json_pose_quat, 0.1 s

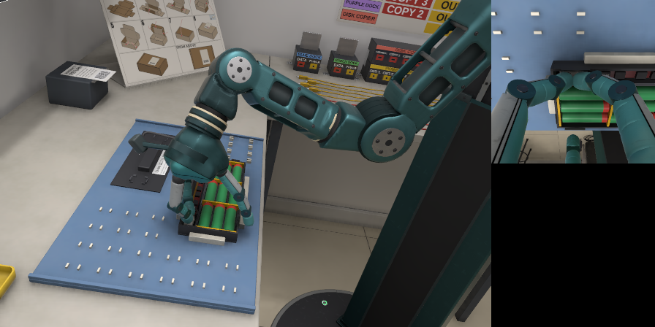R 473 -218 860, 0 0 -100, -95 -30 0, 59, tips 0 -9 152, 7 4 153, -83 48 147. Base. Camera 769 194 1296, -59 -60 -54, -77 62 14
{"arm": {"position": [0.473, -0.218, 0.860], "rotation": [0.001, -0.806, 0.592, -0.001], "gripper": 0.059, "thumb": [0.000, -0.009, 0.152], "index": [0.007, 0.004, 0.153], "middle": [-0.083, 0.048, 0.147]}, "base": [0.000, 0.000, 0.000]}

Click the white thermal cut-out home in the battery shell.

{"arm": {"position": [0.472, -0.218, 0.852], "rotation": [0.001, -0.806, 0.592, 0.000]}}
